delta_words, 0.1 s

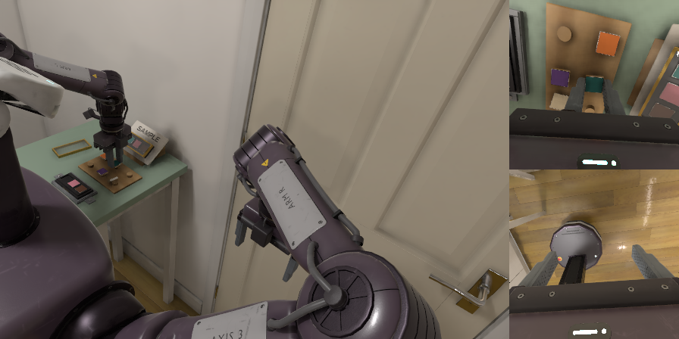R 113 566 451, 0 100 0, 79 0 -61, 110. L -329 765 929, 0 100 0, 48 0 88, 25. Base. Camera 1663, 10 61 78, 99 -17 0

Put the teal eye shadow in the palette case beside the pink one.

R right 0 tipaway 0 L left 21 up 15 near 16 cw 2 close 4 B500500500
